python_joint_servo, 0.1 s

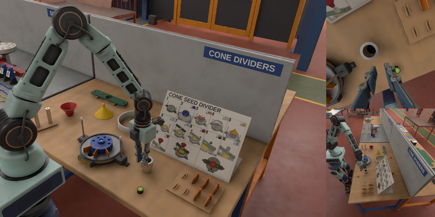R joints 15 30 -19 119 18 33 -37, 386 -216 962, 0 0 -100, -17 -99 0, 23. Torso joints 449. Base. Camera -275 -724 1714, 72 46 -52, 56 -83 5
arm.servo_j([0.264, 0.531, -0.334, 2.084, 0.315, 0.576, -0.651])
arm.gripper.move(0.023)
torso.move(0.449)
base.move(0.000, 0.000, 0.000)

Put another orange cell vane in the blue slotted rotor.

arm.servo_j([0.348, 0.613, -0.323, 1.921, 0.298, 0.650, -0.722])
